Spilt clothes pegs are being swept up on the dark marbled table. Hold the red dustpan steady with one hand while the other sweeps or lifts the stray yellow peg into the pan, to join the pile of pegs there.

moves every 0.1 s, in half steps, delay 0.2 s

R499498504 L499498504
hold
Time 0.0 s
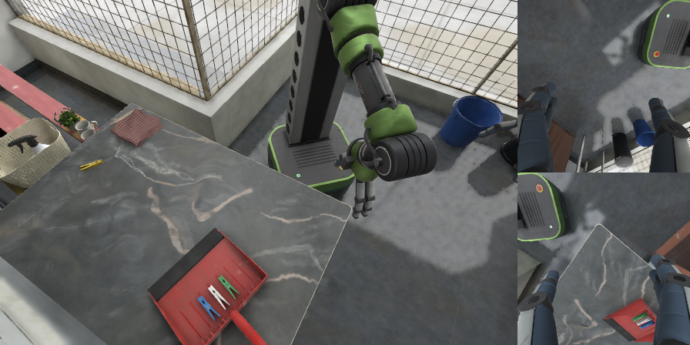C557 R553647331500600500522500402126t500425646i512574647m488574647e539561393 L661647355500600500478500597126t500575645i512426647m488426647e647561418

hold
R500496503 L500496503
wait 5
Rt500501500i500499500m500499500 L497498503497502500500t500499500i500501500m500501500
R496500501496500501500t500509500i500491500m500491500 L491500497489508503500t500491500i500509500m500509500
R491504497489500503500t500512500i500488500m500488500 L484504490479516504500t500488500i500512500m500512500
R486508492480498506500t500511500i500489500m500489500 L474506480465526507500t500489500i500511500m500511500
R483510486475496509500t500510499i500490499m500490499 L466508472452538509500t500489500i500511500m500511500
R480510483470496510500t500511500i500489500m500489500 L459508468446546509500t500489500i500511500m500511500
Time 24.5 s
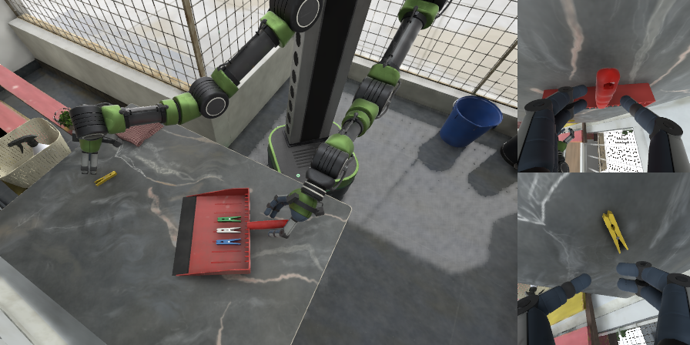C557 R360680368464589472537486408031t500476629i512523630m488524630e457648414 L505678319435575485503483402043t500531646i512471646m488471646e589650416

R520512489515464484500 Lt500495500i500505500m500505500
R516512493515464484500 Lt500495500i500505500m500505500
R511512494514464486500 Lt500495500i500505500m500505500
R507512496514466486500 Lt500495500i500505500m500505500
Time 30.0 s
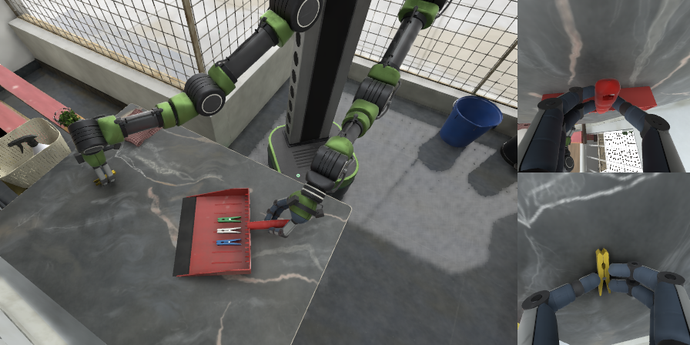C557 R365691364491598480570492429010t500487628i512514630m488513630e455642411 L506679318435575485503483402017t500517645i512482646m488484646e589650416

R503488503
R510476499500496500500
R518468493499490501500
R535466484499478501500
R552470476500466500500
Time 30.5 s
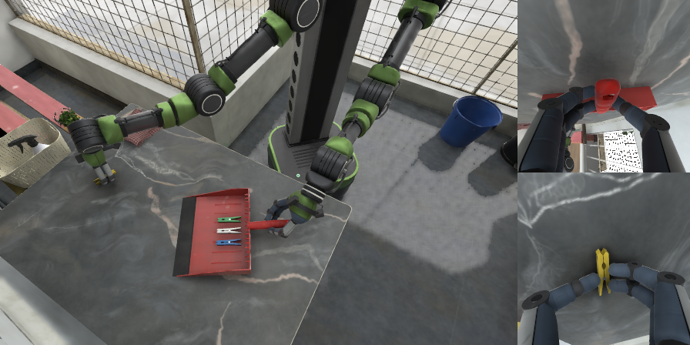C557 R366689364491598480571492430010t500487628i512514630m488513630e455643411 L506679318435575485503483402017t500517645i512482646m488484646e589650416

R573474463500458500500
R592478453500456500500
R607482446500458500500
R614486441500460500500
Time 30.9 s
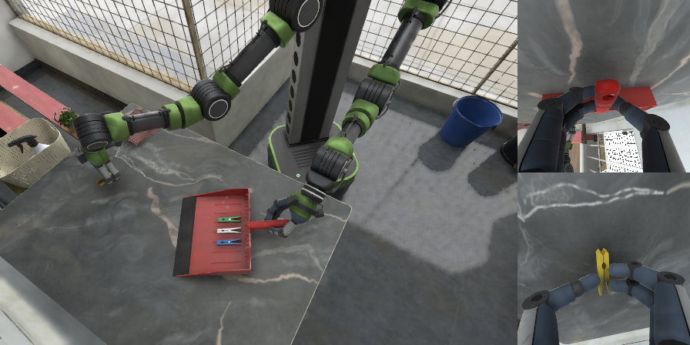C557 R375685359495597478583492445010t500487628i512514630m488513630e462651411 L506679318435575485503483402017t500517645i512482646m488484646e589650416

R616488440500462500500
R616490440499464499500
R616492440499466499500
R617494441499468499500t500503499i500495497 Lt500487495i500513495
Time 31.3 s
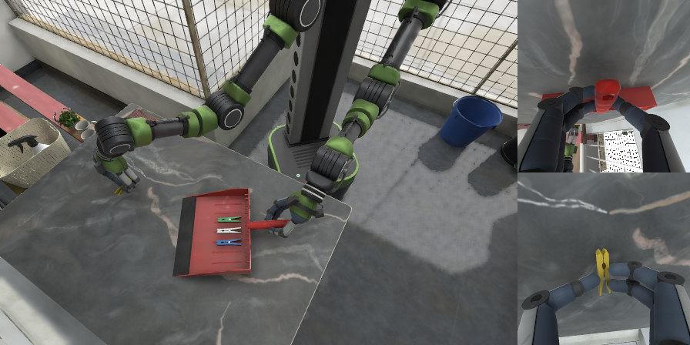C557 R394682349499598478594493466010t500487628i512514630m488513630e472659409 L506679318435575485503483402017t500517645i512482646m488484646e589650416

R618496440500468500500
R617496438500468500500
R617498438500468500500
R617498438500468500500
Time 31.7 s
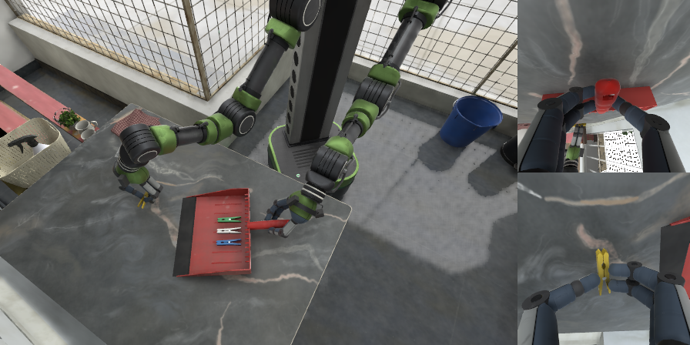C557 R414682338504598478599493484010t500487628i512514630m488513630e481664406 L506679318435575485503483402017t500517645i512482646m488484646e589650416

R617502438499466499500
R616504440499464499500
R613506443499460499500
R607510446500458500500
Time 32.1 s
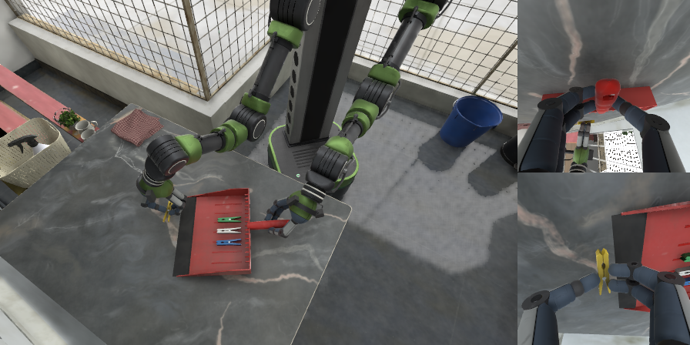C557 R434682327508598479600493504010t500487628i512514630m488513630e490667403 L506679318435575485503483402017t500517645i512482646m488484646e589650416

R593514451500466500500
R578520459500476500500
R555526473
R535528484
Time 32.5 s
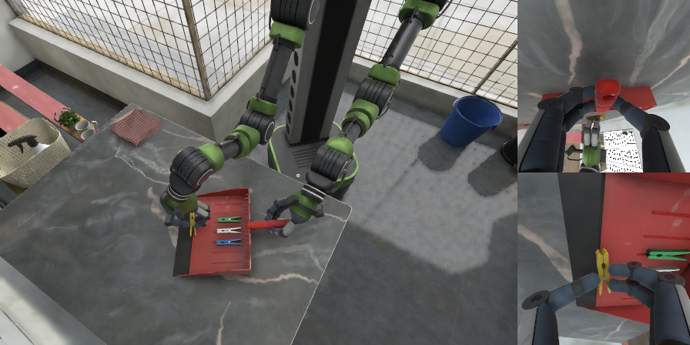C557 R452685317512598482596493526010t500487628i512514630m488513630e497668401 L506679318435575485503483402017t500517645i512482646m488484646e589650416

R517522494
R507514499
R503506503
hold
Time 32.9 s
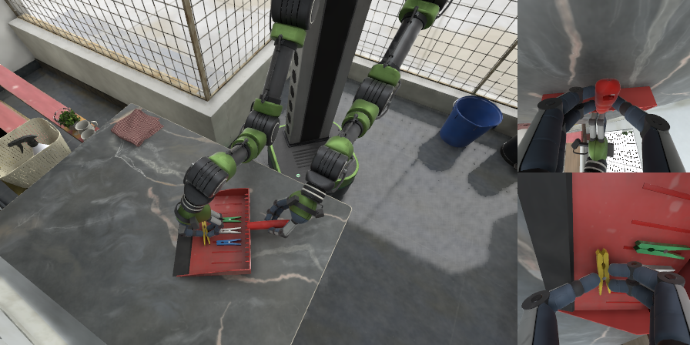C557 R457689314513598482595493529010t500487628i512514630m488513630e499670401 L506679318435575485503483402017t500517645i512482646m488484646e589650416

hold
hold
Rt500502499i500498499m500498499
R501498501t500500499i500499500m500499500
Rt500498500i500502500m500502500
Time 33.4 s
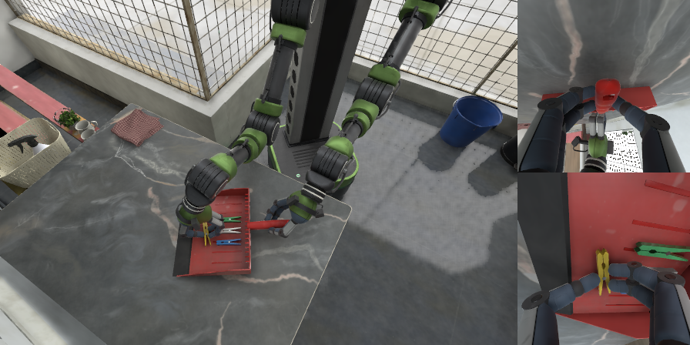C557 R458690314513598482595492529010t500487628i512514630m488513630e499670402 L506679318435575485503483402017t500517645i512482646m488484646e589650416

Rt500497500i500503500m500503500
Rt500497500i500504499m500504500
Ri500503500
Rt500497500i500501500m500503500
